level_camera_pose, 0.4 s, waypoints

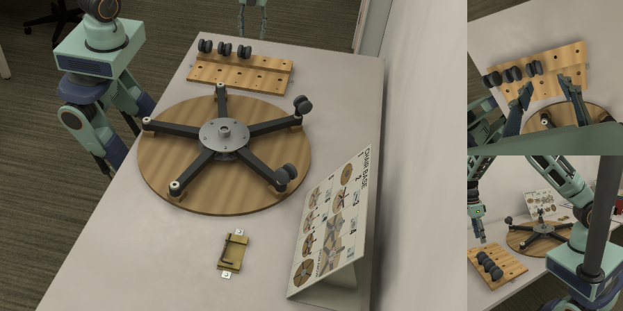R 83 957 1642, 0 100 0, 97 0 -25, 63. Base. Camera 1116, 1 70 71, 100 -1 0
R521739661500600500597500475063 B500500500

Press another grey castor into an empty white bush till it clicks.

R521739660 B465528500
